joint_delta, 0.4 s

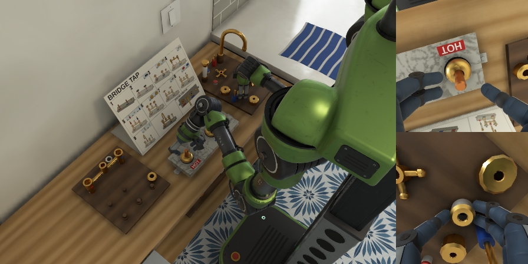R joints 5 -2 97 -28 -65 -133, 498 -302 31, 0 0 -100, -69 72 0, 31, tips 0 -24 146, 12 24 147, -12 23 147. L joints -28 4 98 -48 -103 -92, 471 118 85, 4 11 -99, 34 93 11, 50, tips 0 34 131, 12 -33 133, -12 -33 133. Torso joints 780. Base. Camera -10 644 1262, 35 -44 -83, -78 -62 0

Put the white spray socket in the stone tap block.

R500498536510473478483t500510497i500492498m500493498 L611534549526549334501t500500500i500500500m500500500
